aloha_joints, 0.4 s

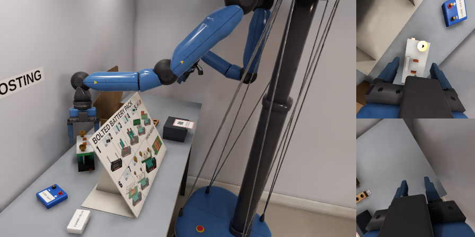R joints 6 -8 117 0 -85 0, 470 -257 171, 42 -4 -91, -10 -99 0, 45. L joints 30 34 52 -14 -89 106, 518 532 111, -16 18 -97, 71 71 2, 84. Torso joints 804. Base. Camera -141 1166 652, 35 -83 -44, -90 -43 10
[0.525, 0.595, 0.902, -0.243, -1.546, 1.847, 0.89, 0.106, -0.140, 2.049, 0.000, -1.475, -0.002, 0.48, 0.804, 0.000, 0.000, 0.000]

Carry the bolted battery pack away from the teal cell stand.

[0.528, 0.553, 1.205, -0.253, -1.804, 1.779, 0.89, 0.105, -0.139, 2.049, 0.000, -1.475, -0.002, 0.48, 0.804, 0.000, 0.000, 0.000]
